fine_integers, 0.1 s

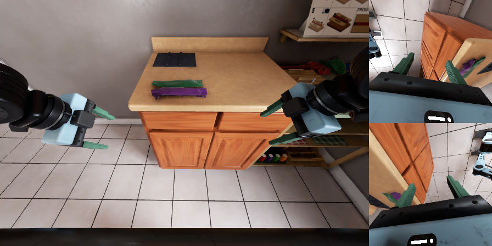R 437 -249 980, 25 25 -94, -97 1 -25, 80. L 433 235 964, 36 -23 -91, 93 -3 37, 80. Base. Head 0 49. Camera 209 0 1256, 66 0 -75, 0 -100 0
43683,-24859,97993,-19950,19445,-69,7959,43293,23480,96372,19911,18426,1522,7970,0,0,0,7,8484

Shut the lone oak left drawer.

done
